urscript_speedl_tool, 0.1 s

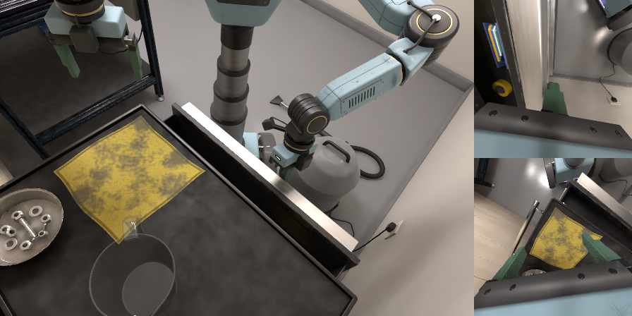R -220 400 444, 0 100 0, 100 0 2, 110. L 182 646 358, -6 97 -22, 80 18 57, 0. Camera 735, 8 84 54, 100 -9 0

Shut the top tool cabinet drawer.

speedl(in_tool([0.000, 0.000, 0.000, 0.00, 0.00, 0.00]), a=5) # right
rq_move(0) # right
speedl(in_tool([-0.026, -0.160, 0.034, 0.00, 0.00, 0.00]), a=5) # left
rq_move(255) # left
